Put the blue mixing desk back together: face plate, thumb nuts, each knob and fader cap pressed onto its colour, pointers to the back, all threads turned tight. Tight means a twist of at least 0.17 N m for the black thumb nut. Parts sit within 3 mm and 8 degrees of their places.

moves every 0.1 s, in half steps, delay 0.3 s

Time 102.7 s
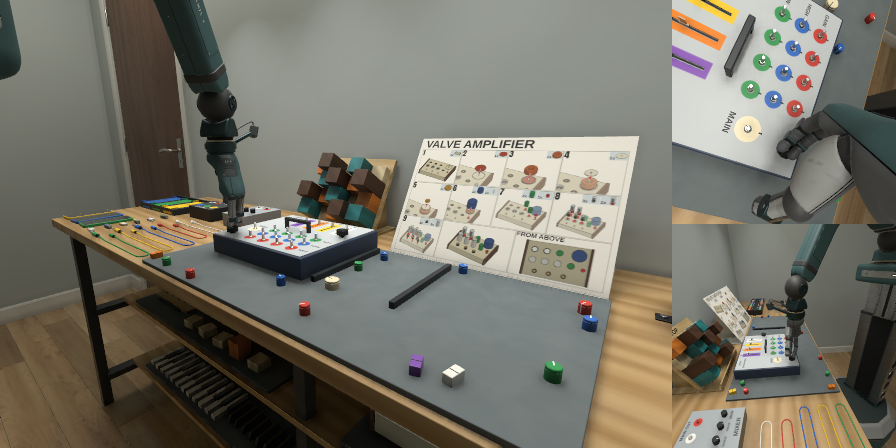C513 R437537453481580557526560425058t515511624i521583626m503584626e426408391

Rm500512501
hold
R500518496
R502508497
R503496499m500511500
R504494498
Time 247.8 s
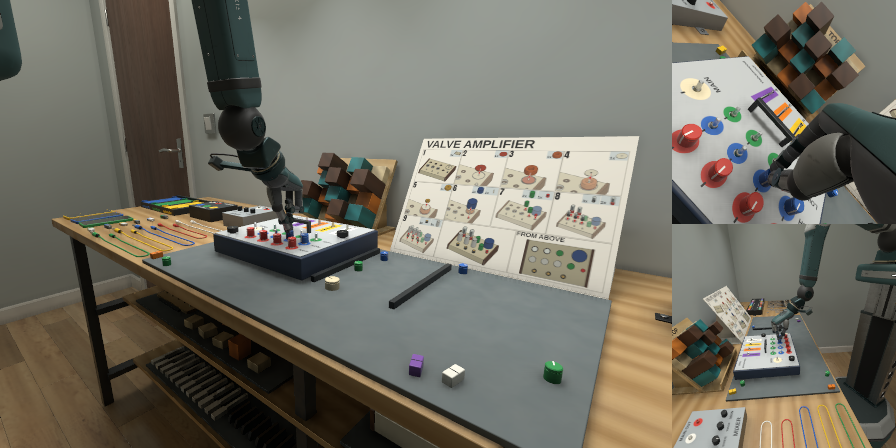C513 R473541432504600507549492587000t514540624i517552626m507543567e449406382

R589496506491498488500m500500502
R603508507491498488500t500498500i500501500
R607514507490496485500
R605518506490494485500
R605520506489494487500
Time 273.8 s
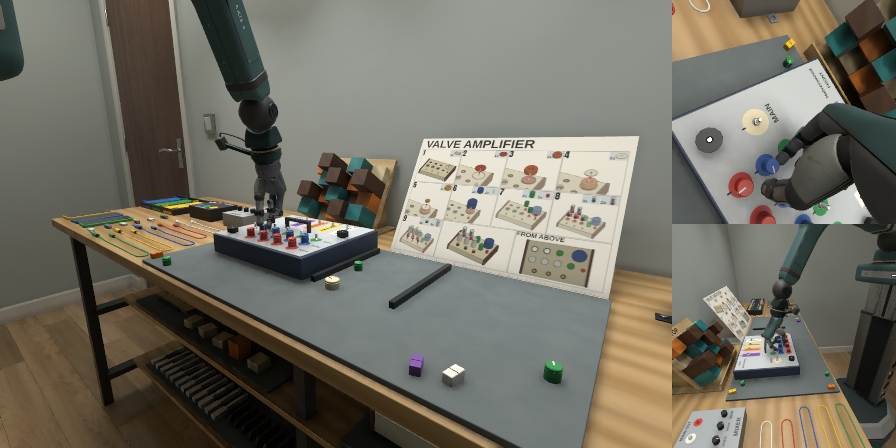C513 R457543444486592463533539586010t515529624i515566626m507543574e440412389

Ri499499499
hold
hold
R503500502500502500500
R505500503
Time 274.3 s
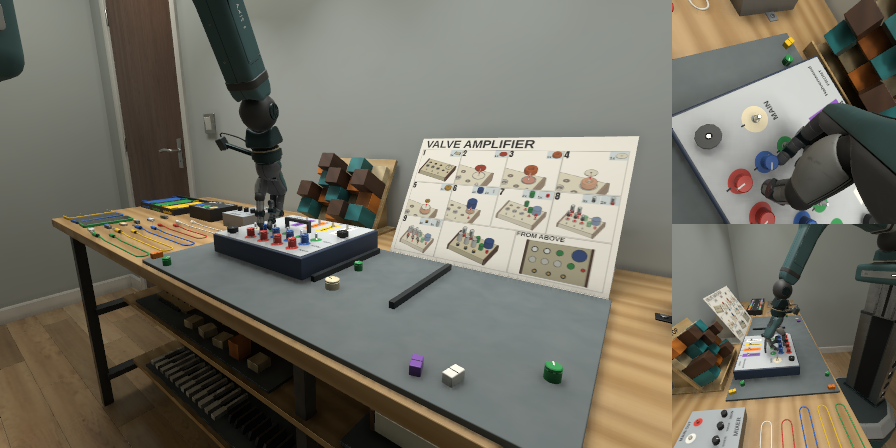C513 R458543444486592463533539586010t515529624i515565625m507543574e440412388

R500500507500500500500
R493500512500498500500
R488500512500496500500i500500501
R488500509
R490500501
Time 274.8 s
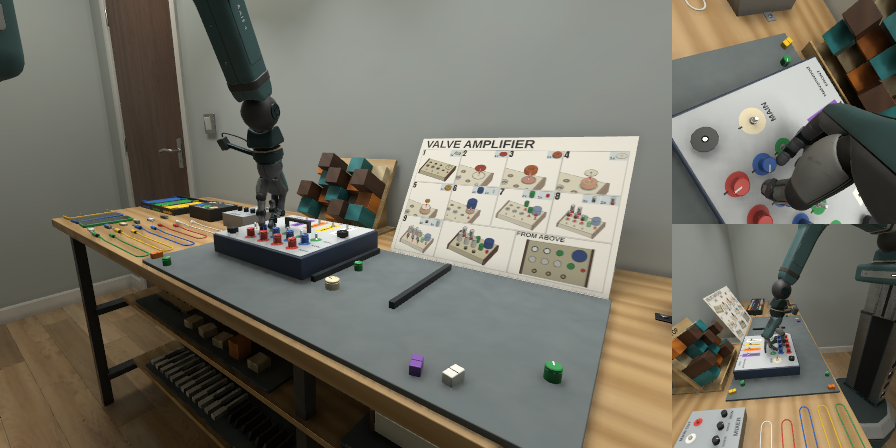C513 R458543445486592463533540586010t515529624i515565625m507543574e441412389

R494500494
R502500492
R509500493
R509500493500502500500i500500499
R506500494
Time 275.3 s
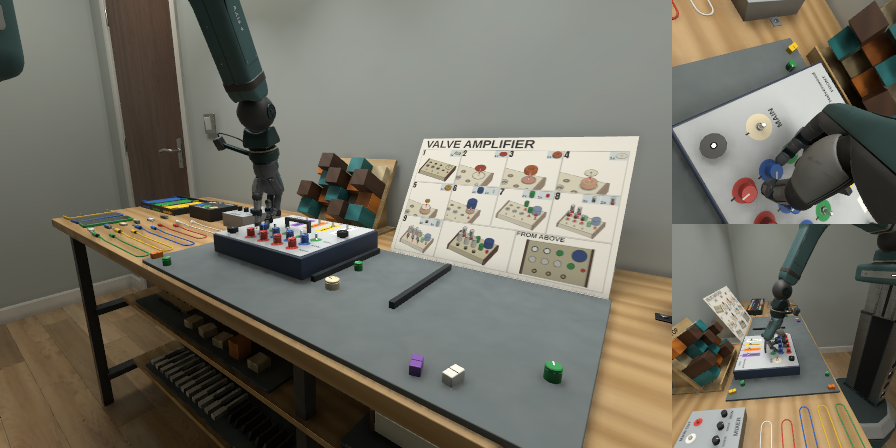C513 R456543445486592463532540586010t515529624i515565626m507543574e439412389

hold
hold
hold
R501498498i500499500
hold
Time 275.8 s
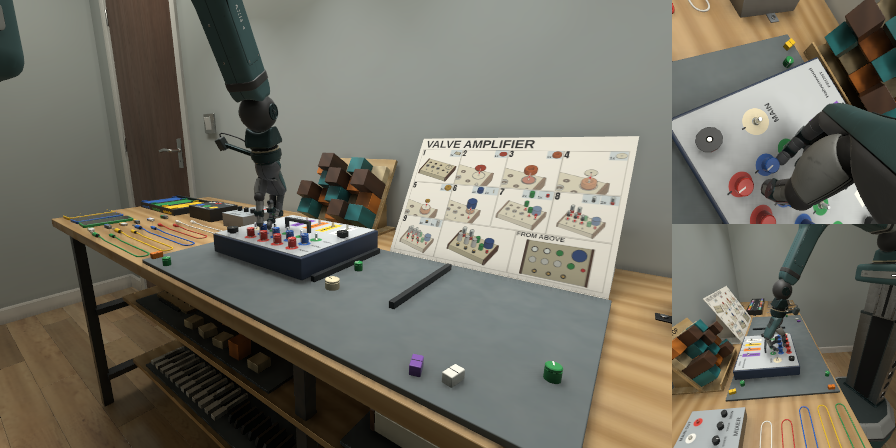C513 R457543444486592463533539586011t515529624i515566625m507543574e440412389

R501500498
hold
hold
hold
hold
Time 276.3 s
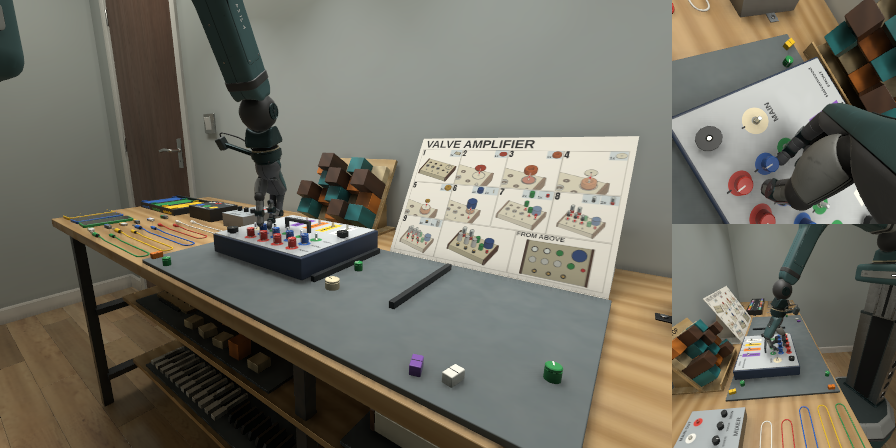C513 R458543444486592463533539586010t515529624i515565625m507543574e440412389

R499500502
hold
hold
hold
R503500502
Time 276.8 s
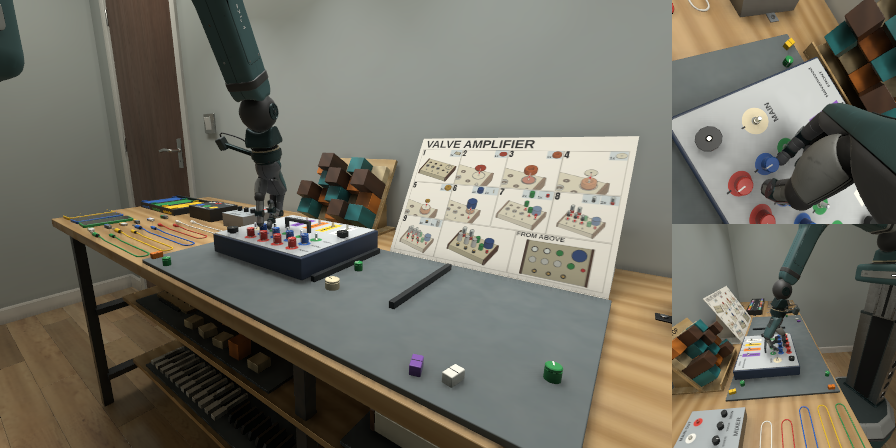C513 R457543444486592463533539586010t515529624i515565625m507543574e440412389

R507498504503502499500
R505492503505502499500
R501484498509500496500
R499480497
R498482499
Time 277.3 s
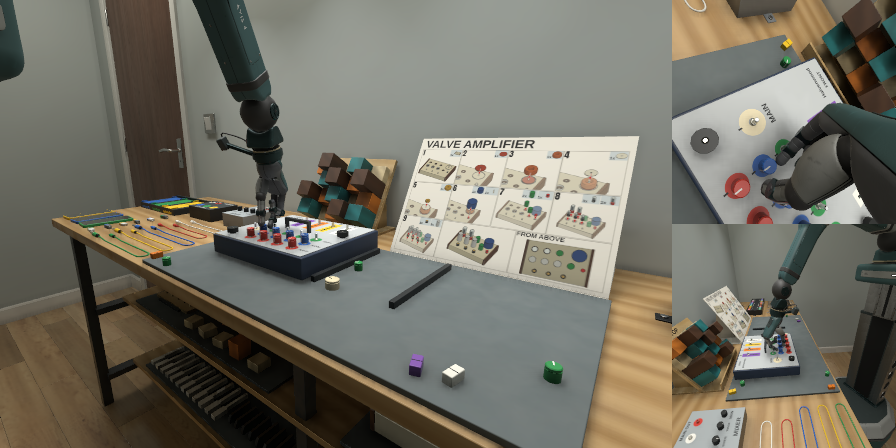C513 R458542445486592464534538586010t515529624i515565625m507543574e440412389

hold
R500498500500500500500
hold
hold
R498500499506500497500t500505500i500496500
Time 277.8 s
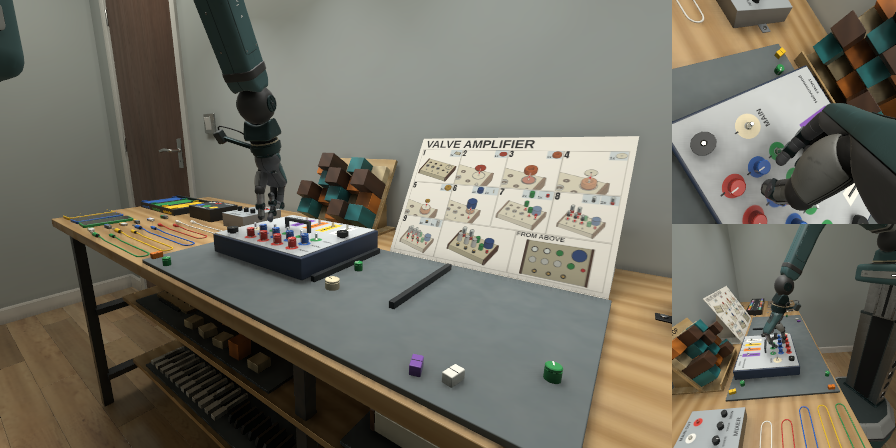C513 R458539445487594468534534587010t515529624i515565625m507543574e440408387

R497502498515500495500
R494502499524500491500t500505500i500496500
R492502498530498488500t500505500i501495500
R493502496533498487500t500505500
R491504495536498486500t500505500i501495500
R492504498532500489500t500505500i500495500
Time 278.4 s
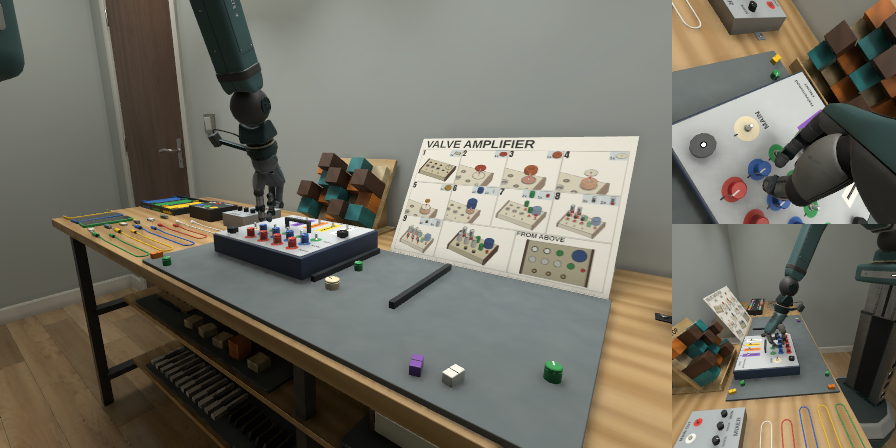C513 R458539445492598481535521591004t515534625i515561625m507543574e439405386

R494504499524500491500t500505500
R497504498512500495500t500505500i500495500
R498506499t500503499i500498499
R500510500t500507498i501493498m500500498
R499514502500500500500m500500497
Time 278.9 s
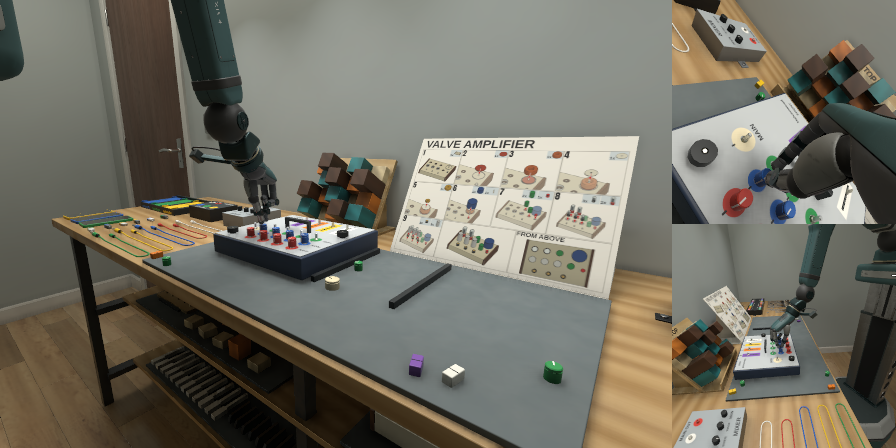C513 R456540445502600506535493593000t515540625i516555626m507543574e439406387

R499520502t501508498i501493498m500500497
R501526503m500500497
R501530503m500500497
R500530500
Rt501511496i501492497m500500497
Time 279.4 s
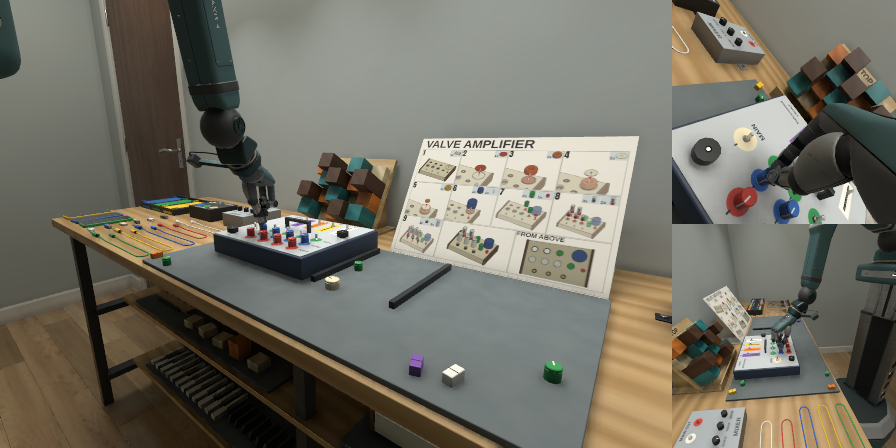C513 R456541445503600508535491593000t514542625i516553626m507543572e439407387

Rt502512496i502491497
Rt502513495i502490496m500500497
Rt502514495i502489496
R500528500m500500498
R500512500t501508497i501495498m500500501
R501494498t501496499i499506500m500500505
R513478487499500497500t500487500i498514500m500499507
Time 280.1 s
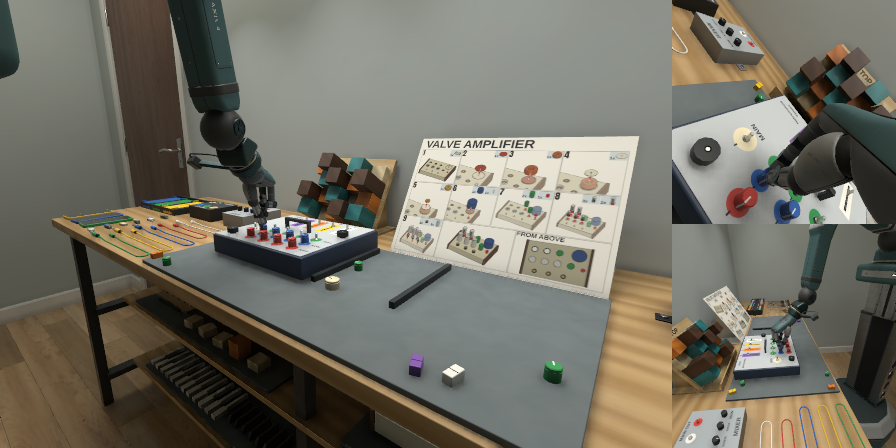C513 R456541445503600509535490593000t515541625i517551625m507544566e439408388

R527466470500502496500t500486500i498514500m499500506
R546474448500504493500m499500502
R566488432497506489500t500495500m500501502
R575498423497508489500
R575502419497510489500
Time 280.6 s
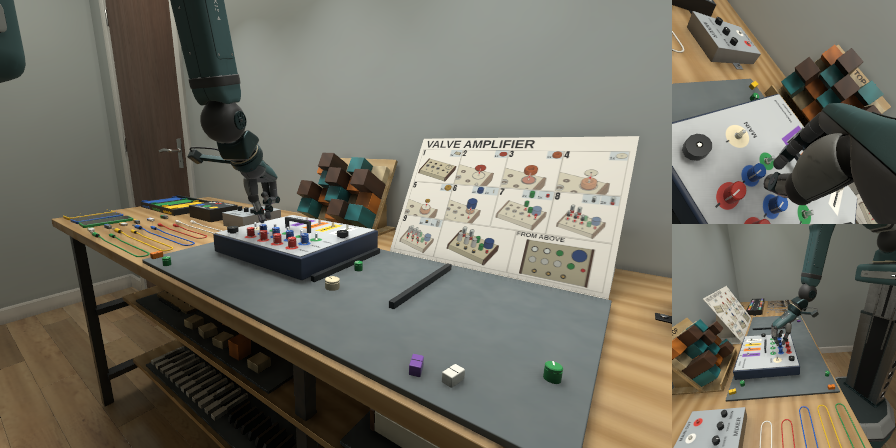C513 R459537442505600508535491593005t515532624i515562625m507543572e440403385

R576506417495510488500
R578508418495510488500
R579508417494512490500
R577508416493512489500
R577506416493512489500
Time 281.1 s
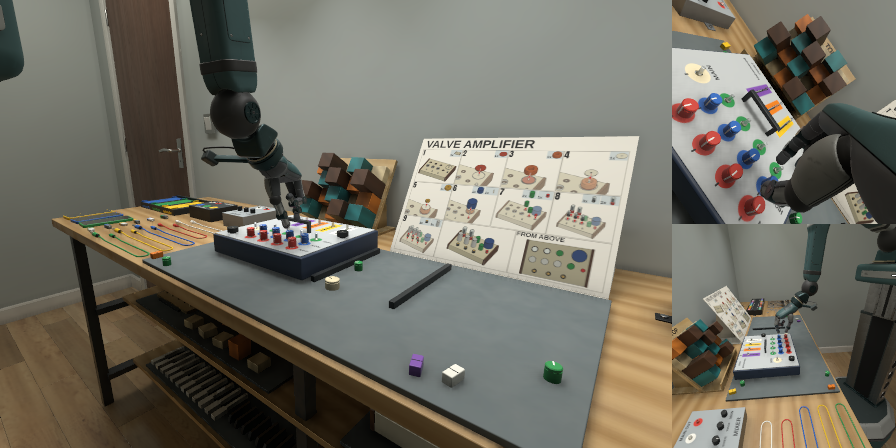C513 R479536420516599504542489590013t515527624i515567625m507544574e455401376

R578506418493512489500
R578506418493512489500
R579508417493512489500
R579508417493512489500
R576506417492512490500
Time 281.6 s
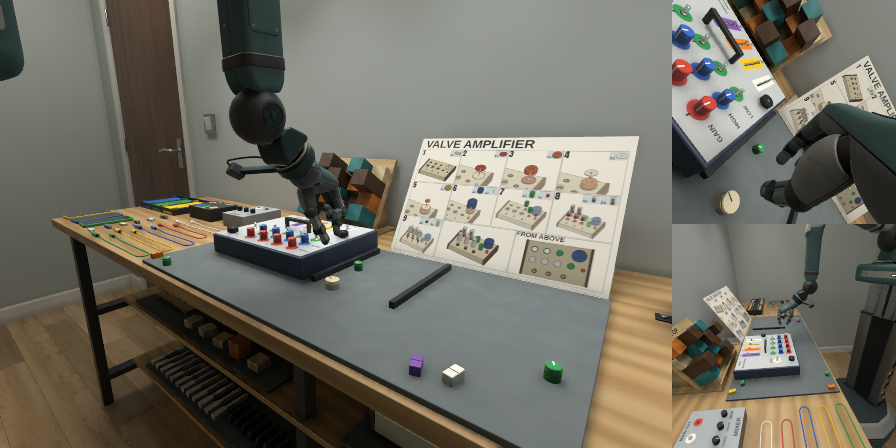C513 R498538400525597497550489586013t515527624i515567625m507544574e466402367

R576506417490512489500
R579506417490512489500
R577506416489512491500
R576506417489512491500
R576508417489510491500
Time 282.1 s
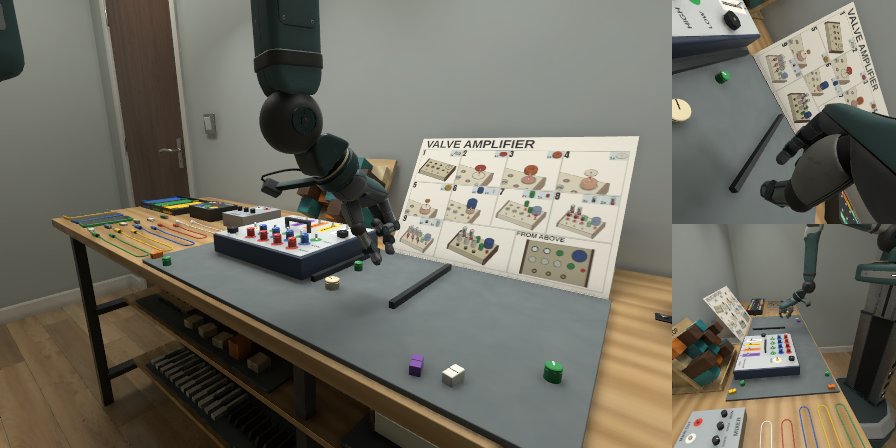C513 R520540376534593486559491580013t515527624i515567625m507544574e480405351

R576508417488510493500
R576508417488510493500
R575508419488508493500
R571514423488506493500
R562522430490506494500
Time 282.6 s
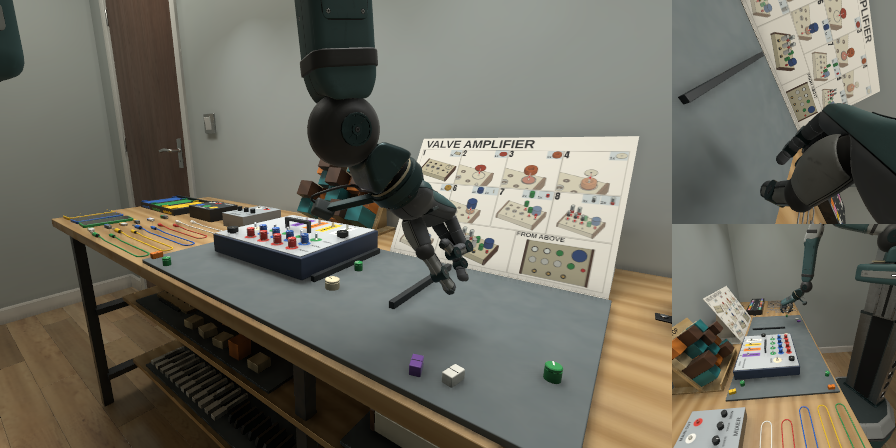C513 R539542356538589474566494575013t515527624i515567625m507544574e486409340

R543526451493504496500
R521526475497502498500
R508518491
hold
hold
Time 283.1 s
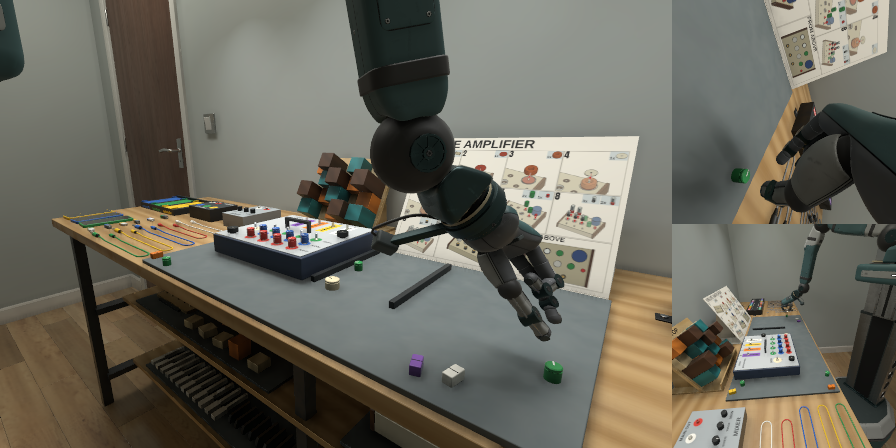C513 R557547337540584464570497572013t515527624i515567625m507544574e492418328

hold
R500520500
R501540498
R501546498
R500538500
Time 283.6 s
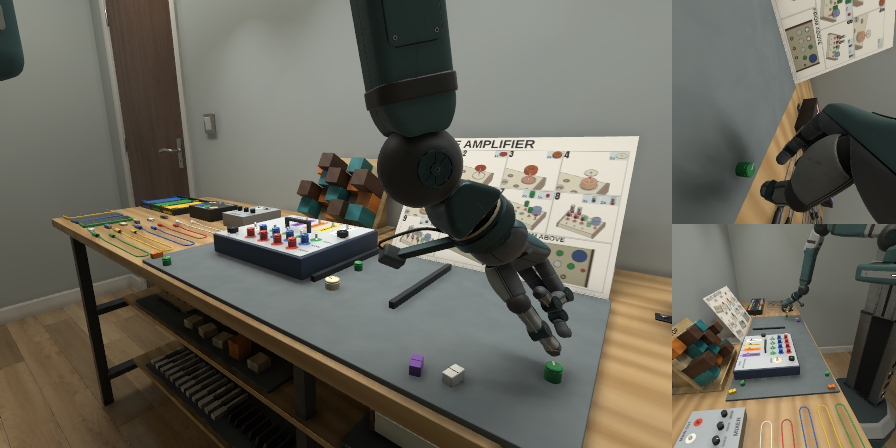C513 R557549336541584463570497571013t515527624i515567625m507544574e493419328

R499522502
hold
hold
hold
Rt500506500i500495500
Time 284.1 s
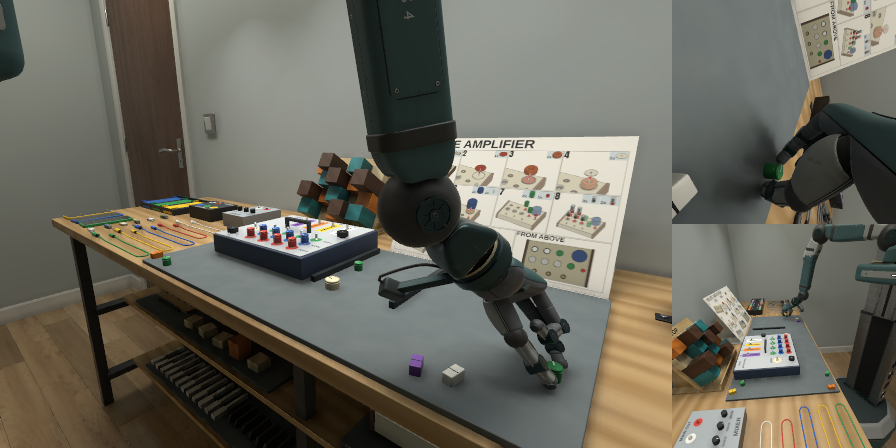C513 R558558336541584463570497571013t515527624i515567625m507544574e494428328

hold
Ri500495500
Rt500505500i501495500
Rt500501500i500498500
Rt501504499i501496499m500500499
Rt501508497i501492497m500500497
hold
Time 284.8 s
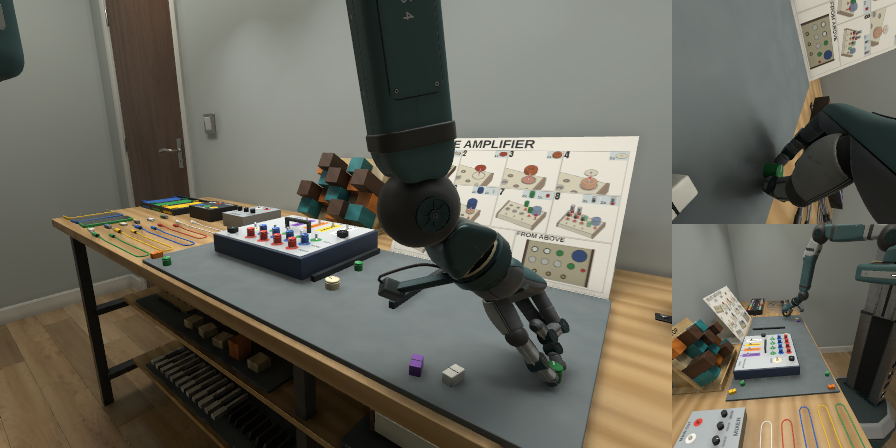C513 R557558336541584463570497571005t515532625i515562626m507544574e494428328

Rt500509498i501491498m500500497
Ri501492498m500500497
Rm500500497
Rt501508498m500500497
hold
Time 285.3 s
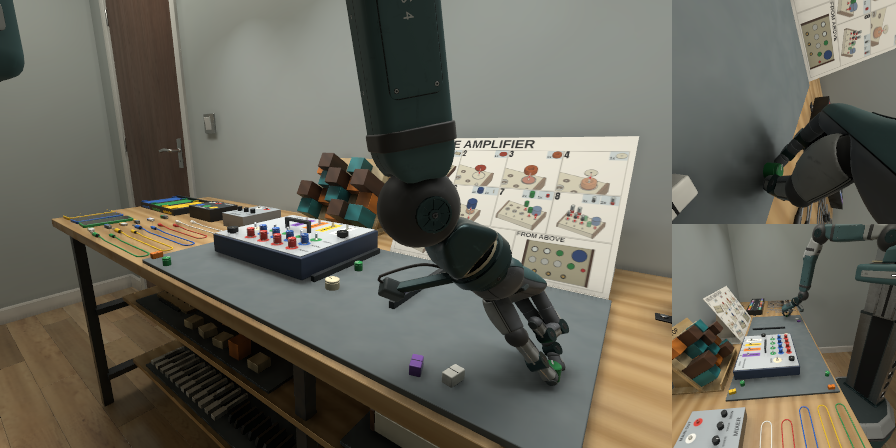C513 R557558336541584463570497571004t515533624i515561626m507544571e494428328

Rm500500497
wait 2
Rm500500497
hold
R500490500
R498474503
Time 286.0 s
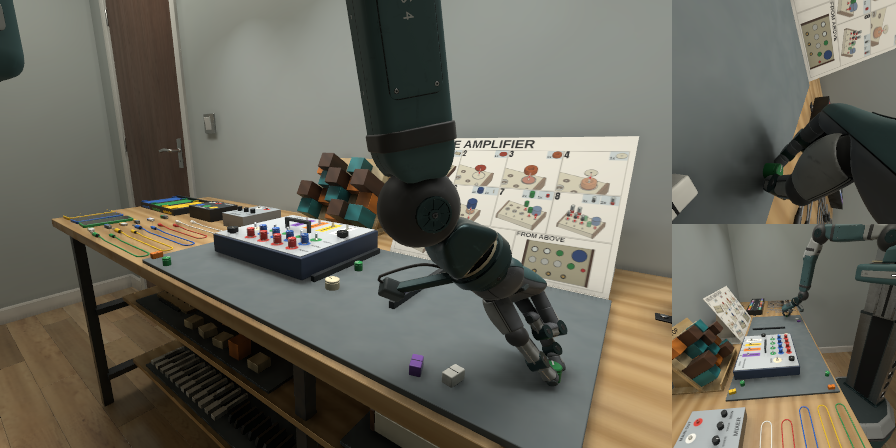C513 R557558336541584463570497571004t515533625i515560626m507544565e494428328

R487462518500496500500
R470460540500490500500
R452466562500486500500
R440474578500482500500
R433480586500480500500
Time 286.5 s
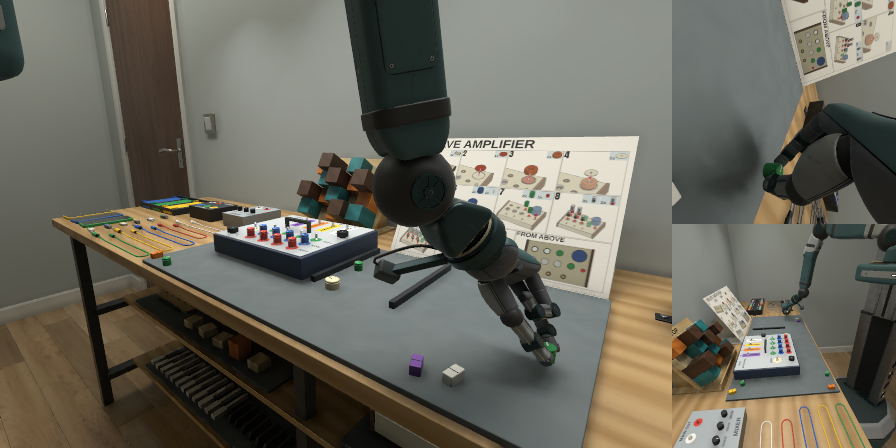C513 R556552339542584464568497573004t515533625i515560626m507544563e493423329

R431484589500478500500
R430486591500478500500
R432486592500476500500
R430486591500476500500
R430486591502476501500
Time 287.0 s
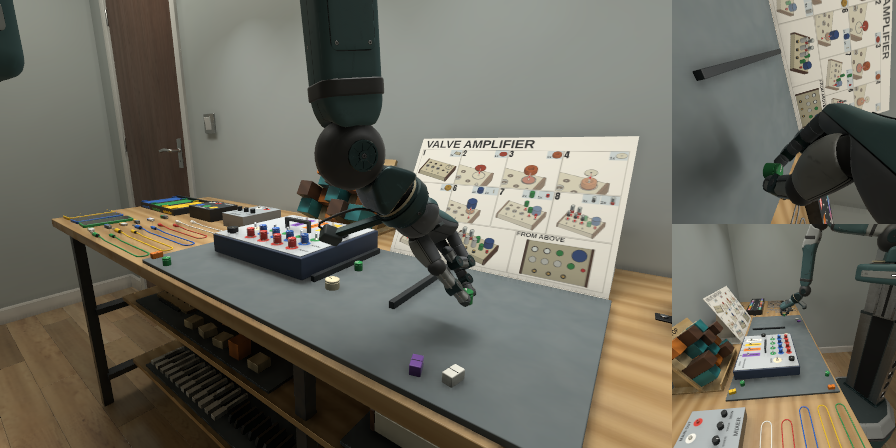C513 R539546361548583472554497584004t515533625i515560626m507544563e487414342

R430486591502476501500
R430486591499476502500
R430486591500476500500
R429484593502476501500
R429486593502476501500
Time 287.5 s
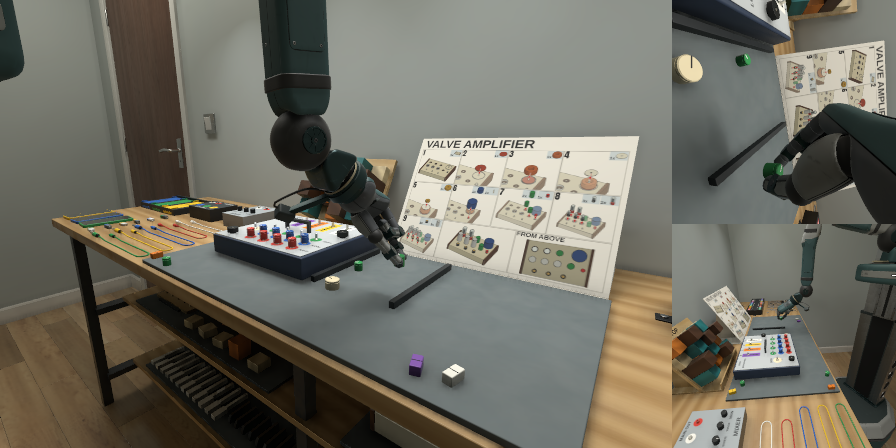C513 R519542388553584485532497595004t515533625i515560626m507544563e476409360

R430486591500476500500
R430486591500476500500
R429486593500476500500
R429492588500478500500
R435500583502480501500
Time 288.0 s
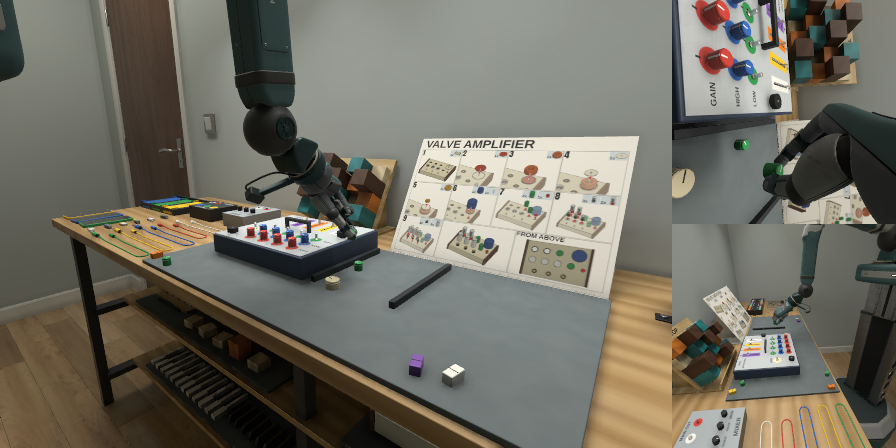C513 R503538410555584496512497599004t515533625i515560626m507544563e465406370

R448510565502484501500
R468520539500490500500
R484518519
R491510507
hold
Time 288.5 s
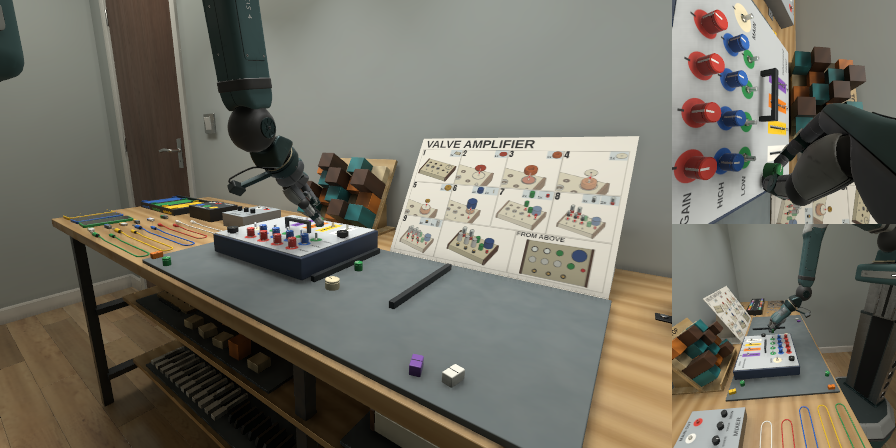C513 R487539431555583506494497600004t515533625i515560626m507544563e453408381

R499500502500500500500
hold
hold
R501504498
R501508498
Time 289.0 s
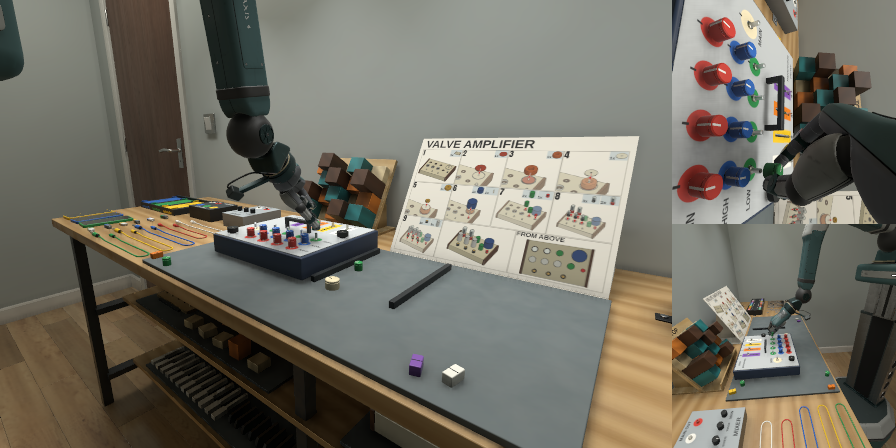C513 R486540432554584506493497600004t515533625i515560626m507544563e452409382

R503512499
R500512500
R498514499
R498516499
Rt503508498m500501499
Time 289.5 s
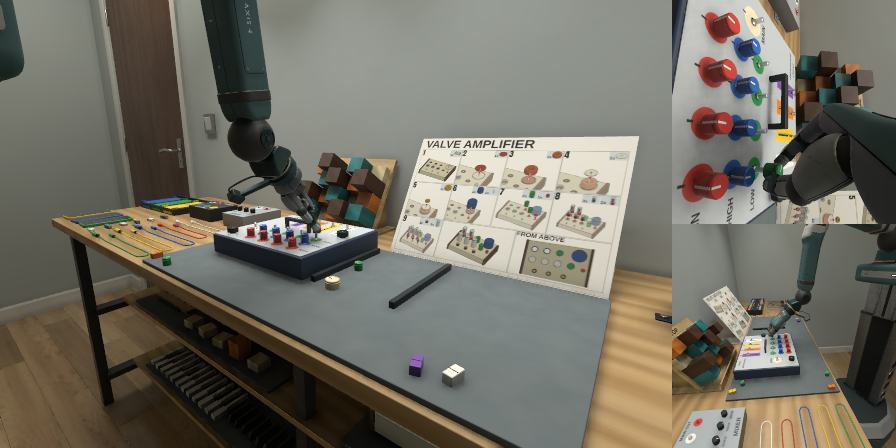C513 R487542432555584506493497600004t515533625i515560626m507544563e453411382

hold
R500500500t502506498i501495498m499500500
Rt501504499i500496499m499499502
Rt501503499i500497499m500500502
Rt500501500i500499500m501500500
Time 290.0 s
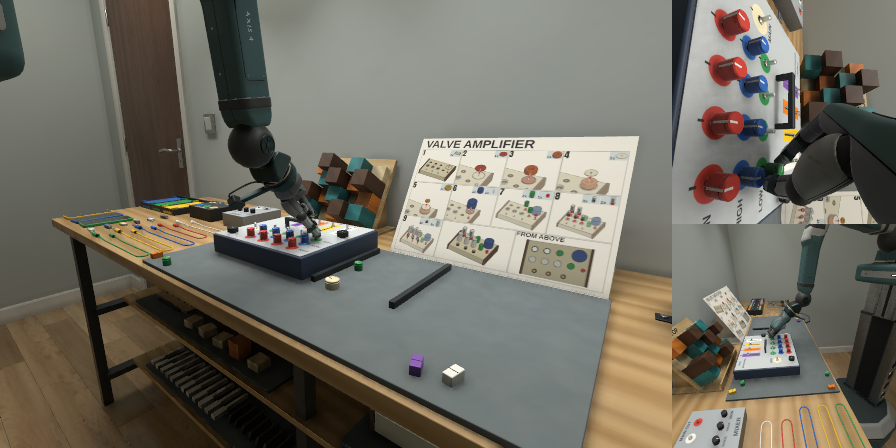C513 R487544431554584506493497600004t515533625i515560625m507545563e453413383

Rt500499500i500501500m501501499
Rt500497500i500503500
Rt500496500i500504500
hold
Rm499499503
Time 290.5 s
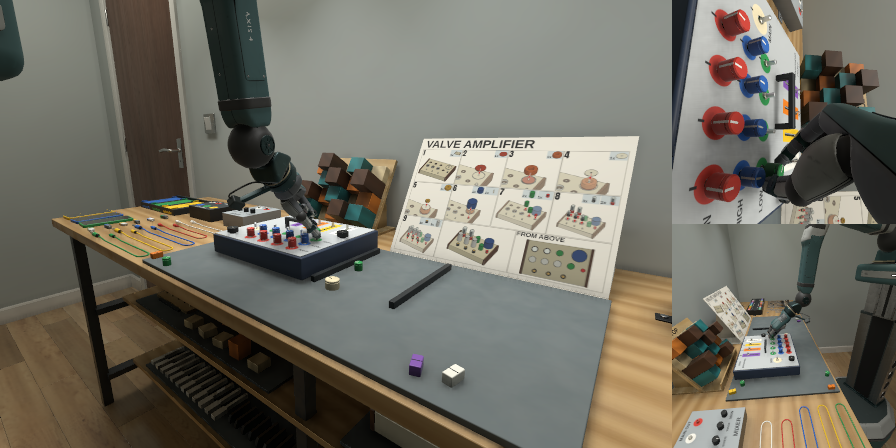C513 R487544432554584506493497600007t515532625i515562626m507545563e453413383

Rm499499506
R502500501500504504500
R508498502492518525500m500500505
R514494504483534545500m500501504
R516492505479544552500
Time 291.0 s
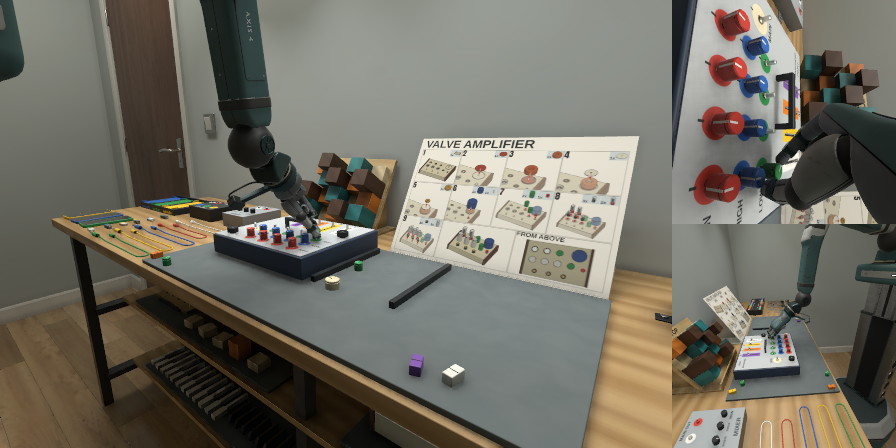C513 R487544432553584506494497600011t515528625i515566626m506544568e453413383

R517492503476548553500m500500502
R515494502473552549500m500500502
R514494499471554546500
R513496498468554542500m500500502
R509498496470552536500
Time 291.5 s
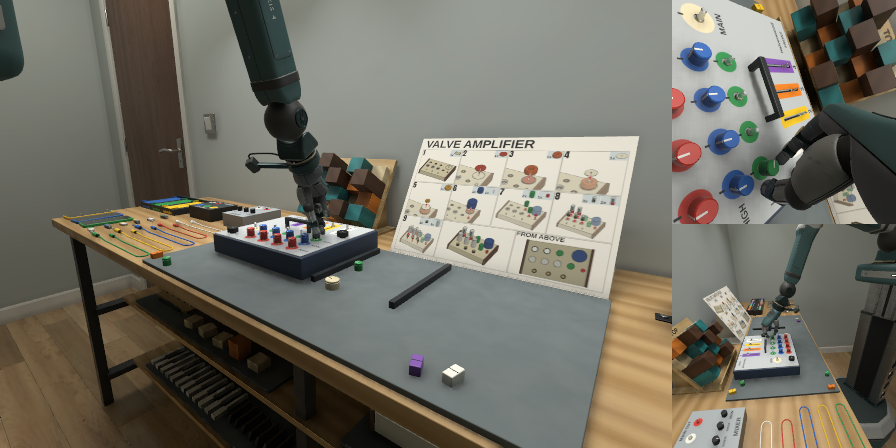C513 R489543431507597475530522593012t515528625i515566626m507544572e456410380

R502498497481532521500m500499501
R495500497
R492500502
R492500509500498500500
R490500513500496500500
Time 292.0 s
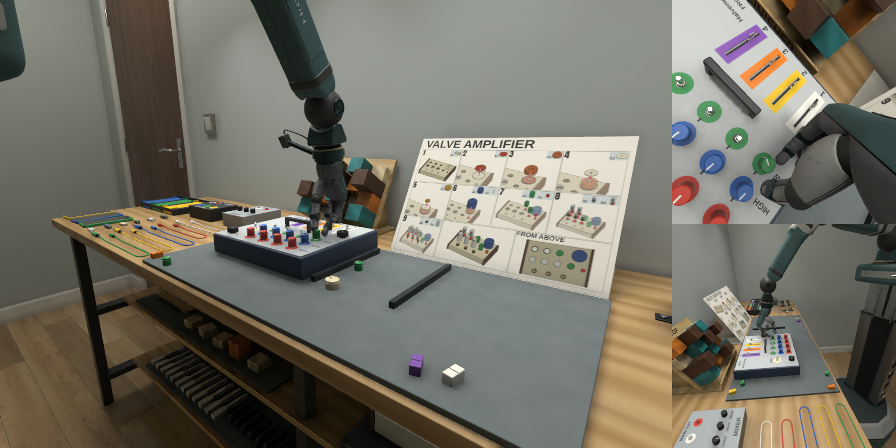C513 R489542430472587460550548571011t515528625i515566626m507544574e459416380

R488500509500496500500
R488500505
R492500502500498500500
hold
hold
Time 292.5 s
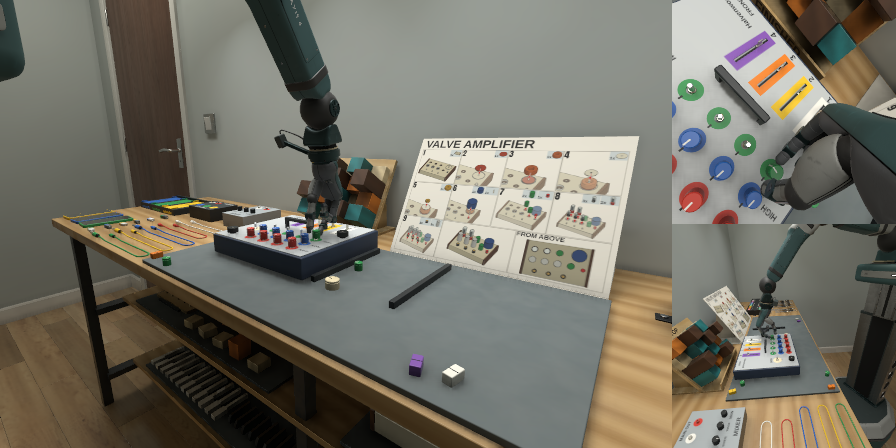C513 R487542432473587460549549572011t515528625i515566626m507544574e457417381

hold
R500500504
R500500507
R508500502
R515500495500502500500
R518500490500504500500
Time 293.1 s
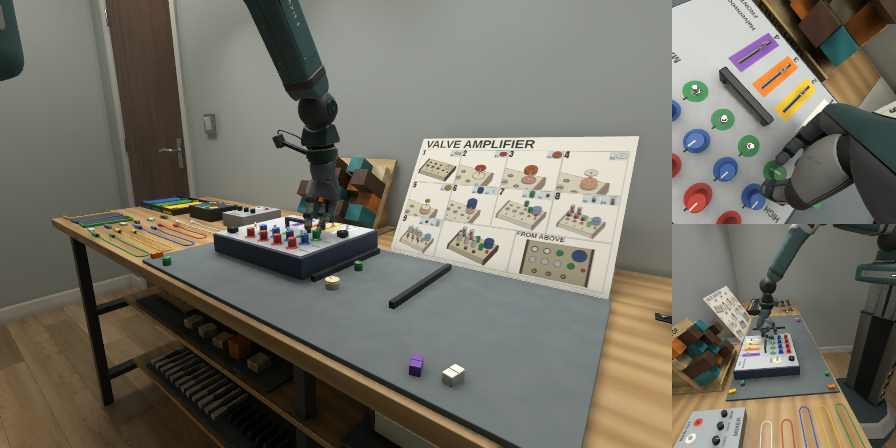C513 R486543433473587460548549573011t515528625i515566626m507544574e457417382

R513500489500504500500
R503500490
R495498493
R491498499
R491500507500498500500
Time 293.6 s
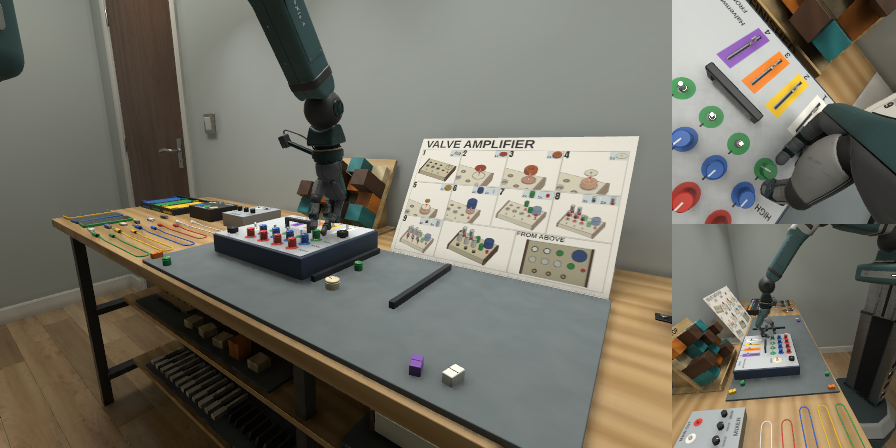C513 R489543432472587460550549572011t515528625i515566626m507544574e458417381

R493500508
R491500507500498500500
R493500505500498500500
R495500501
hold
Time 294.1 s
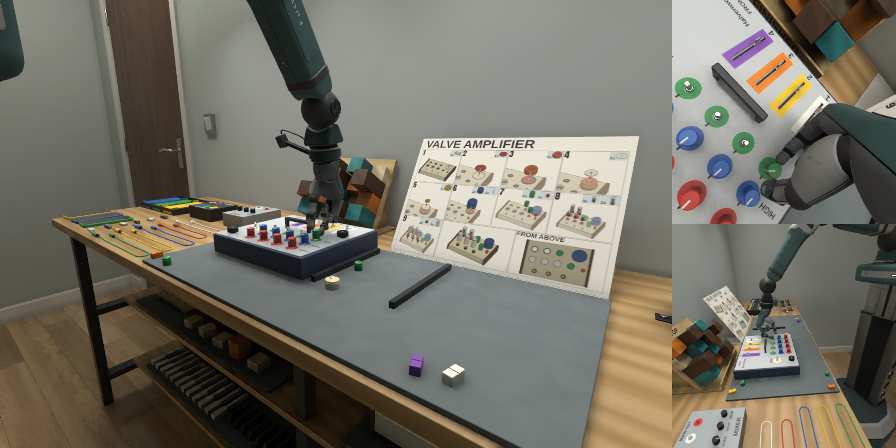C513 R487542432473587460549549572011t515528625i515566626m507544574e457417381

hold
hold
R500500504
R502500508
R505500503
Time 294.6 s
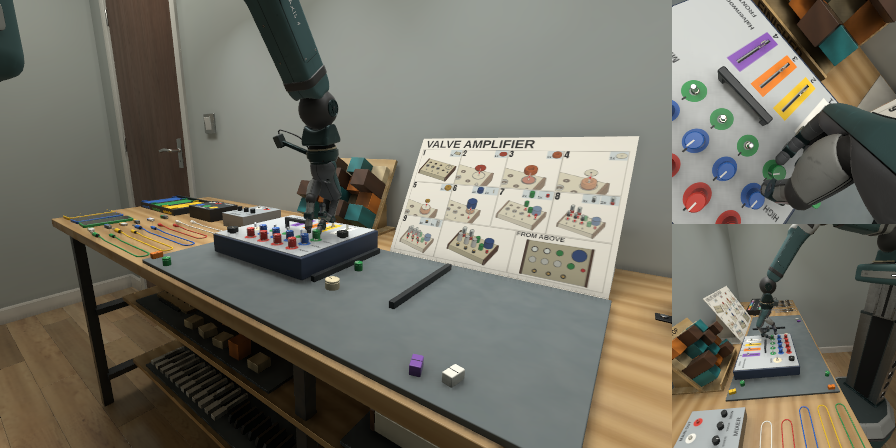C513 R486542433473587460549549573011t515528625i515566626m507544574e457417382

R508500498
R509500496500502500500
R507500495
R502500492
R495500493
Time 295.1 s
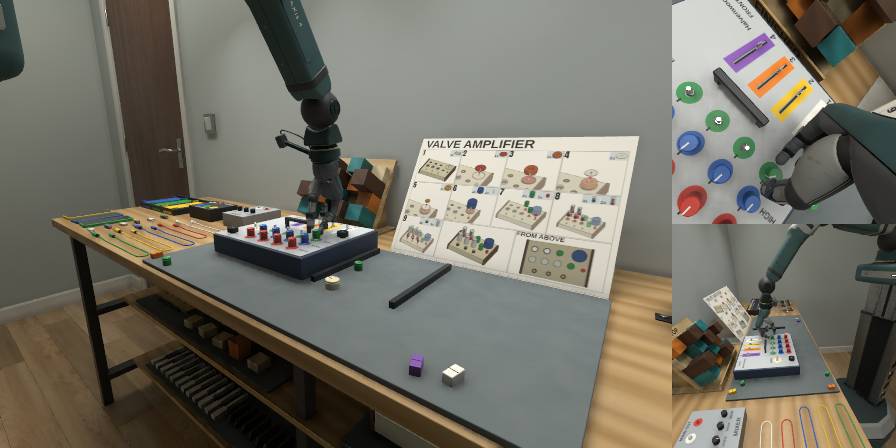C513 R488542433473587460549549572011t515528625i515566626m507544574e457417382

R492500498
R492500502500498500500
R494500503
R495500501
R497498501
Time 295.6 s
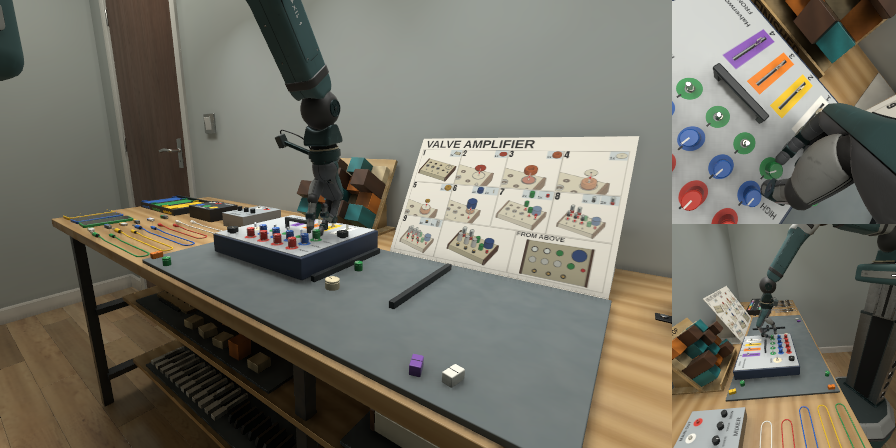C513 R487543432473587460549549572011t515528625i515566626m507544574e457417381

hold
hold
hold
R500500500
R497500501
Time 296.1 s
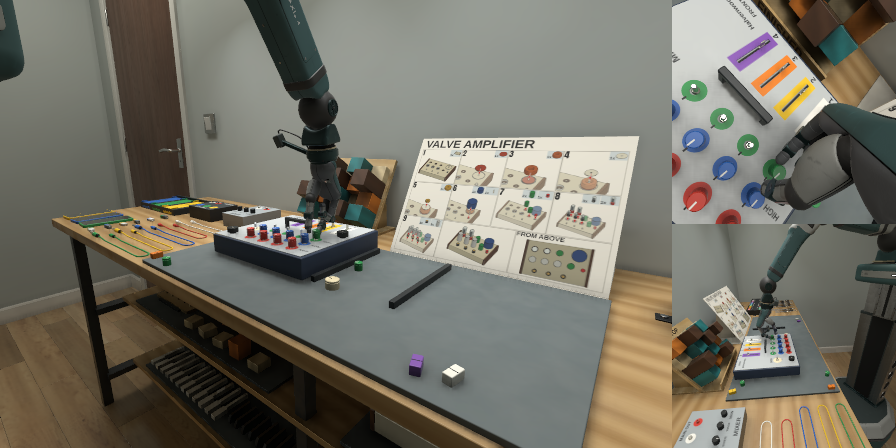C513 R486542432473587460549549572011t515528625i515566626m507544574e457416382

hold
hold
hold
hold
R501500505500498500500
R502498508
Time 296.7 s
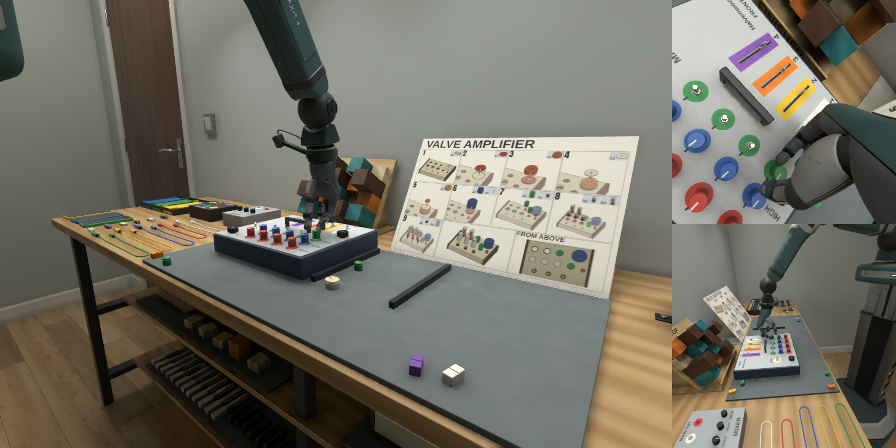C513 R486542432473587460549549572011t515528625i515566626m507544574e457416382

R501492505505500496500
R499484502509500493500
R498480499
R498484499503500499500
R500492500
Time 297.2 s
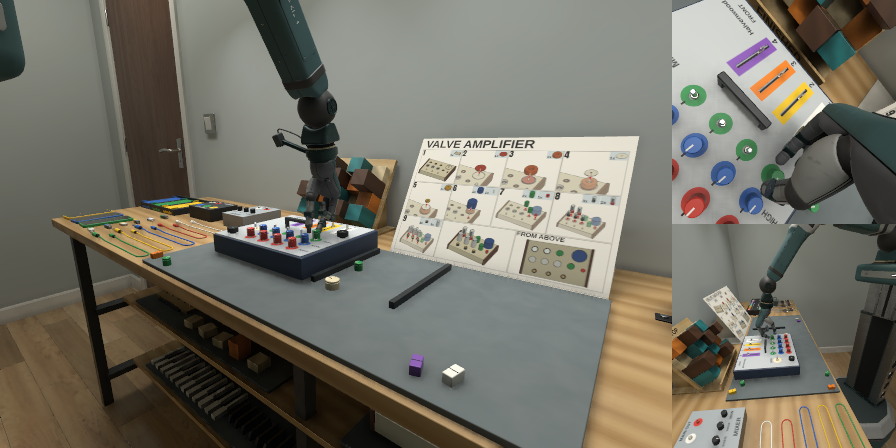C513 R486541434475589462549545574011t515528625i515566626m507544574e456414381

R500498500500500500500
hold
hold
R500500496512500491500t500506500i500494500
R501502491526502483500
R499502486539502474500t500506500i500494500
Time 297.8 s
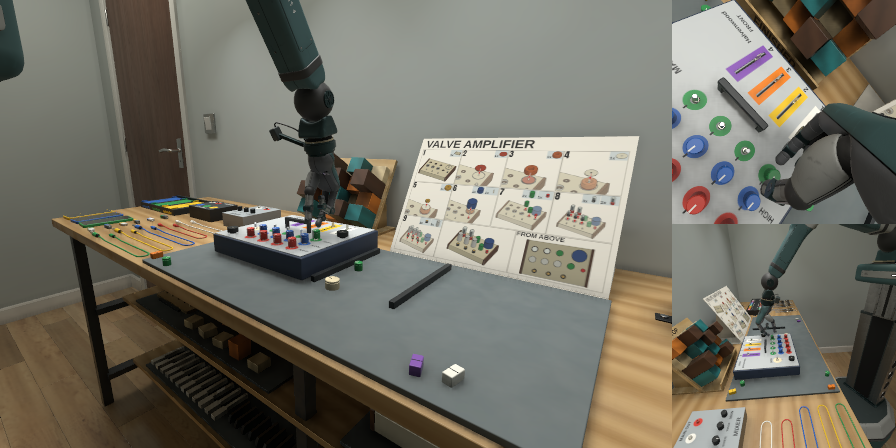C513 R486539434476590463549544575011t515528625i515566626m507544574e456412381

R499502486546502469500t500506500i501493500
R499504486546502469500t500506500i501494500
R500504488539502474500t500506500i501493500
R501506494522500485500t500506499i501494499
R501506498509500493500t500504499
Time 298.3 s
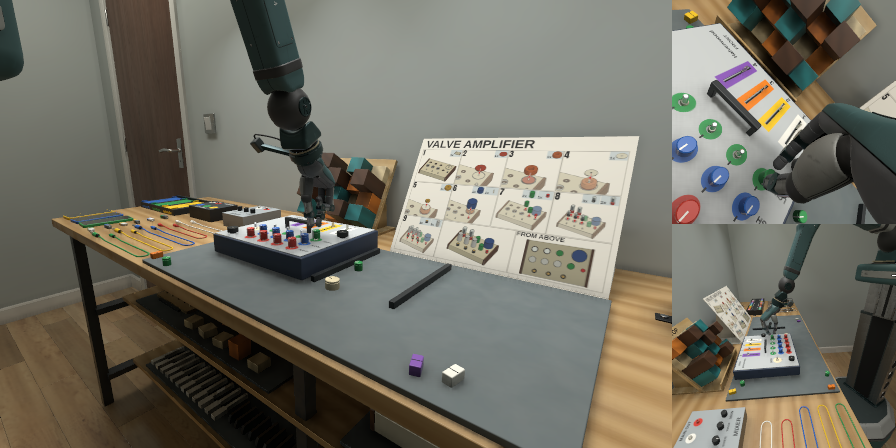C513 R487539432495600493556509582000t515536625i516558626m507543574e455406378

R502508501t500508497i501491497m500500499
R499512502t500507498i501493498m500500497
R499516502t500505499i501495499
R500522500t500507498i501493498m500500497
R502526501i501492497m500500497
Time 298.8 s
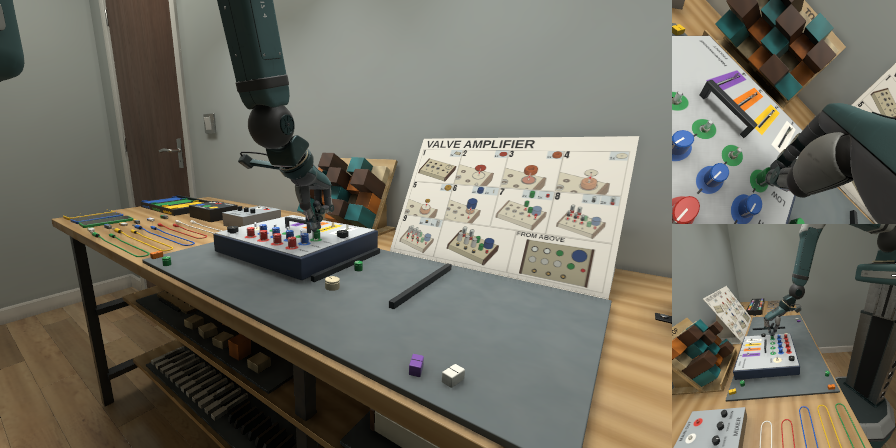C513 R487541431505600507556491582000t515541624i517552626m507544573e456408379

R502530501t501508497i501491497m500500497
Rt502509497i502490496m500500497
Rt502510497i502488496m500500497
Rt502510497i503487495m500500497
Rt502512496i503485494
